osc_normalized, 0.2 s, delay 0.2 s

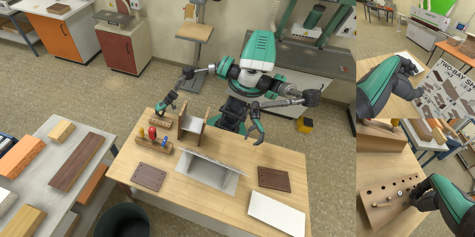R 626 -473 62, 0 0 -100, 74 -68 0, 0, tips 15 39 125, 24 51 126, 6 51 126, -10 40 62, -21 39 56. L 622 195 276, 80 -15 -58, -24 -97 -9, 42, tips 15 -18 124, 21 -75 126, 3 -75 125, -13 -76 122, -28 -78 109. Base. Camera 1331 88 1209, -52 -30 -80, -53 85 3

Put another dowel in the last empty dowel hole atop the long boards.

[0.000, 0.004, 0.162, 0.000, 0.000, 0.007, 1.00, 0.000, 0.000, 0.000, 0.000, 0.000, 0.000, 0.000, 0.000, 0.000, 0.000, 0.000, 0.000, -0.002, 0.006, -0.006, 0.000, 0.000, 0.000, 0.000, 0.000, 0.000, 0.12, 0.000, 0.000, 0.000, 0.000, 0.000, 0.000, 0.000, 0.000, 0.000, 0.000, 0.000, 0.000, 0.000, 0.000, 0.000, 0.000, 0.000, 0.000]
